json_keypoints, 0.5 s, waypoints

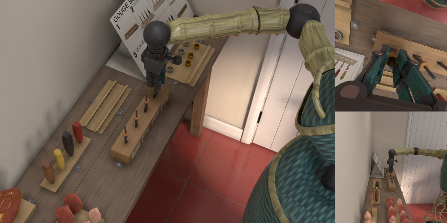R 749 -117 139, 0 0 -100, -38 93 0, 19. Base. Camera -61 630 1497, 41 -41 -81, -68 -74 3
{"arm": {"points": [748.7, -117.2, 258.6, 756.1, -135.2, 138.6, 741.4, -98.9, 138.7]}, "base": [0.0, 0.0, 0.000]}

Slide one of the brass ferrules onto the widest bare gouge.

{"arm": {"points": [749.0, -117.6, 258.3, 758.4, -140.7, 138.3, 739.5, -94.1, 138.4]}}
